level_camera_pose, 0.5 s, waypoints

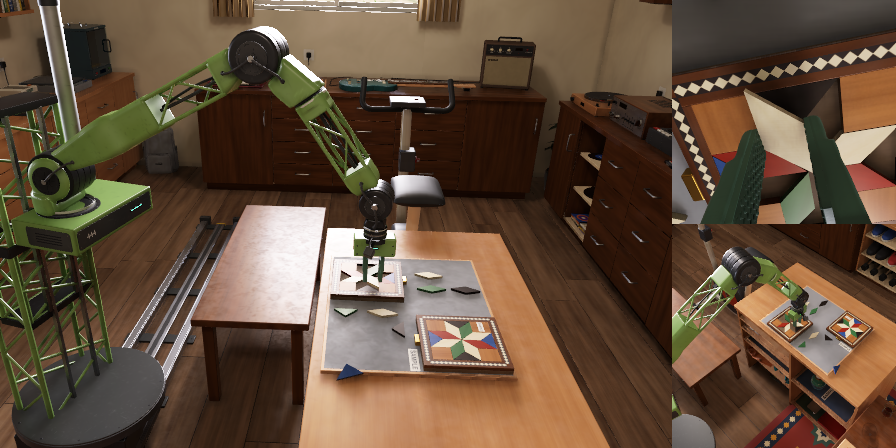R 114 787 1335, -1 100 0, -100 -1 -1, 30. Base. Camera 831, 1 42 91, 100 -2 0
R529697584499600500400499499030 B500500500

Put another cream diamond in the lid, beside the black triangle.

R529698586500600500400500507025
